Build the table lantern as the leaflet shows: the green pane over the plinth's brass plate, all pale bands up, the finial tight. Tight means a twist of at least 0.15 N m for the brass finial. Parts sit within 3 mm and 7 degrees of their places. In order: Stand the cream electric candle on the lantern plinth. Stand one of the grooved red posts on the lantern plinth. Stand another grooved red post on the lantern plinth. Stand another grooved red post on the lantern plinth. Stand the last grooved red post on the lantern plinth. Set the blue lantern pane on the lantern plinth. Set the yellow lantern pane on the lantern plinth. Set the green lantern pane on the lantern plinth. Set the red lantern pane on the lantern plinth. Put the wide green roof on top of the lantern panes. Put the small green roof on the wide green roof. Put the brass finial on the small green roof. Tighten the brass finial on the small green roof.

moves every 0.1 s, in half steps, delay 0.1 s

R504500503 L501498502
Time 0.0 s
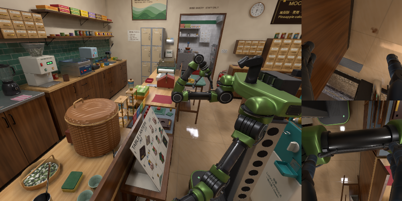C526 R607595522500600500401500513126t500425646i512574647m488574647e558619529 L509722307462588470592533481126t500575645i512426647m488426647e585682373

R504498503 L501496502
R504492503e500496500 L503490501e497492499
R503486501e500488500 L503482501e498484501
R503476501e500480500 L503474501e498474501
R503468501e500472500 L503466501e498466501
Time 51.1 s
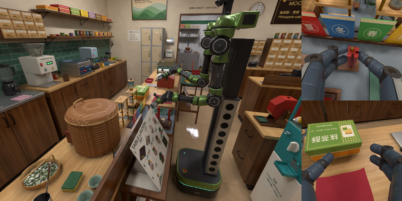C526 R520619655426553541540486590065t500458645i512541646m488541646e636608598 L499652541424564510517504598015t500518646i512486647m488486647e619607489

L502474500t500476488i500520491m500517492
L504450496504496502500
L518430482520486514500
L537424465535472529500
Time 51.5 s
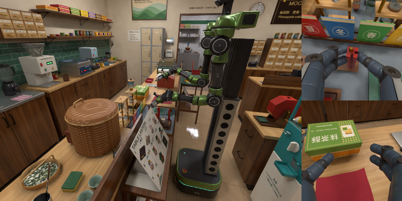C526 R520619655426553541540486590065t500458645i512541646m488541646e636608598 L499649541424564510517504598012t500515644i512487647m488486646e619607488

L557432441547454539500
L572442426551438541500
L580458412539428539500
L584470404525424533500
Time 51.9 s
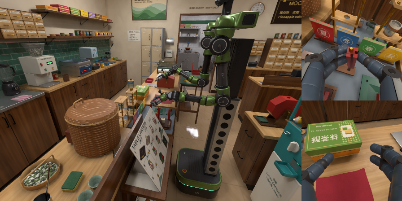C526 R520619655426553541540486590065t500458645i512541646m488541646e636608598 L506637534412548506498483598012t500515644i512487647m488486646e635604482

L584480404515422522500
L582486404514418510500
L578494408512412492500
L574504412511406474500
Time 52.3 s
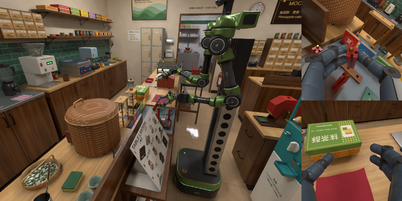C526 R521619655426553541540486590065t500458645i512541646m488541646e636608598 L519632519410536474462467586012t500515644i512487647m488486646e642599467

L568514422511406456500
L562524433509408444500
L551532447507416440500
L541538457505426440500
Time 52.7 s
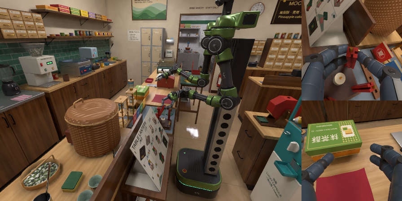C526 R520619655426553541540486590065t500458645i512541646m488541646e636608598 L530634504442552438419473552012t500515644i512486647m488486646e633601465

L529546471501442448500
L521548478497460458500
L512536488495476472500
hold
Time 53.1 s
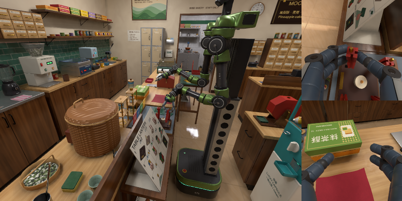C526 R520619655426553541540486590065t500458645i512541646m488541646e636608598 L536641498485564425402499520012t500515644i512486647m488486646e625605477

hold
hold
hold
hold
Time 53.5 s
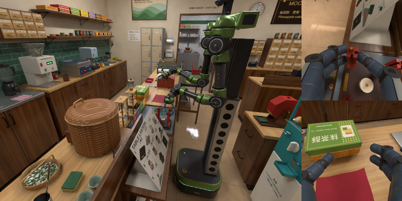C526 R520619655426553541540486590065t500458645i512541646m488541646e636608598 L537644497493564423401506515012t500515644i512486647m488486646e623606480

L500506500500502502500
L502512500
L502518498
L504518498500500502500t500478490i500521491m500518492
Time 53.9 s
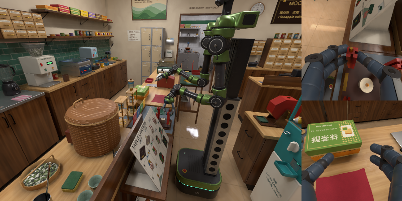C526 R520619655426553541540486590065t500458645i512541646m488541646e636608598 L537645497492564423401506515012t500515644i512486647m488486646e623606480

L502522498
L502524498
L502522500
L502516500
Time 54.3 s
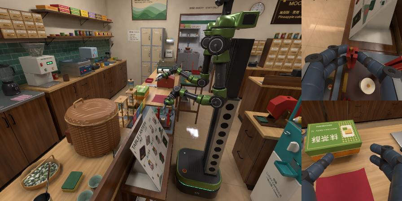C526 R520619655426553541540486590065t500458645i512541646m488541646e636608598 L537648497491564423401505515012t500515644i512487647m488486646e623606480

L502510500
hold
hold
hold
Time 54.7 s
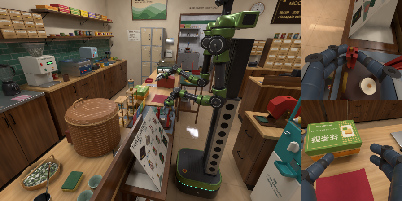C526 R520619655426553541540486590065t500458645i512541646m488541646e636608598 L537650497491564423401505515012t500515644i512487647m488486646e623606480

Lt500489496i500511496m500509497
Lt500499500i500501500m500501500
Lt500501500i500499500m500499500
Lt500502500i500497500m500497500
Lt500503500i500497500m500497500
Lt500506500i500492500m500494500
Li500494499
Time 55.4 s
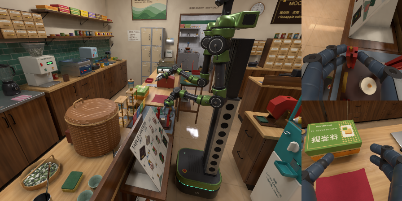C526 R520619655426553541540486590065t500458645i512541646m488541646e636608598 L537651497491564423401505515018t500518645i512483647m488483646e623606480

hold
hold
Lm500499500
L502486498
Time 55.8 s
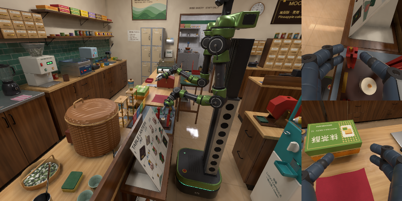C526 R520619655426553541540486590065t500458645i512541646m488541646e636608598 L537651497491564423401505515028t500523645i512478646m488478646e623606480

L502460498
L494436504504498500500
L480420514506496502500
L449426531514492502500
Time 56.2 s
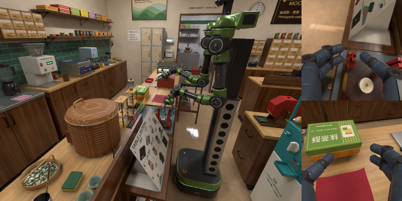C526 R520619655426553541540486590065t500458645i512541646m488541646e636608598 L536644497492564424401505515029t500523645i512477646m488478647e623606480

L411444554524486505500
L380468571532482505500
L360486581538478507500
L356498583538478507500
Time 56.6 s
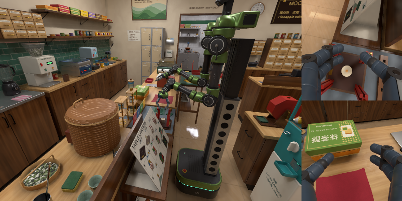C526 R521619655426553541540486590065t500458645i512541646m488541646e636608598 L522636506496574433400501507029t500523645i512477646m488478647e613608489

L356504583540478509500
L358510581540478509500
L360516581540478509500
L364522579540480507500
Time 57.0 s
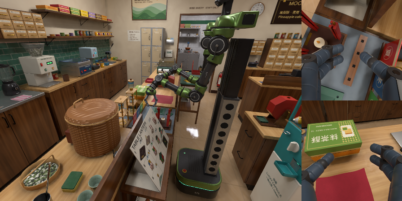C526 R520619655426553541540486590065t500458645i512541646m488541646e636608598 L498638520501587450400497494029t500523645i512477646m488478647e591605504

L370526575538480507500
L390530566532484507500
L415534550526486507500
L447530533
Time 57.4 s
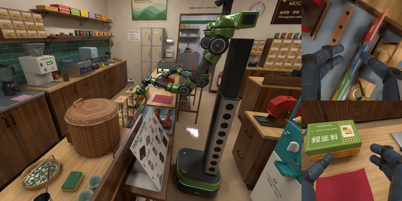C526 R520619655426553541540486590065t500458645i512541646m488541646e636608598 L477642533503595468402497482029t500523645i512477646m488478647e571597513

L476520515510496504500
hold
hold
L502500498
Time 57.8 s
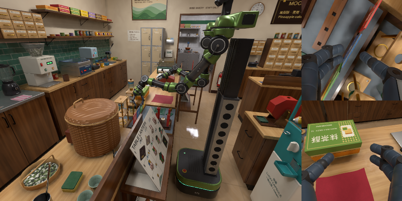C526 R520619655426553541540486590065t500458645i512541646m488541646e637608598 L472646536502596473402496479029t500523645i512477646m488478647e565594515

hold
L500502498t500497500i500503500m500504500
L500516498i500504500m500505500
L500534498t500496500i500504500m500505500
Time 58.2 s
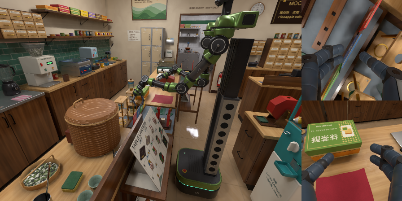C526 R520619655426553541540486590065t500458645i512541646m488541646e636608598 L472646536501596474402496479026t500522645i512479646m488479647e565594515

L500546498t500496500i500504500m500505500
L500546498i500504500m500505500
L500540498500500500500t500496500i500504500m500505500
L502534498i500504500m500505500
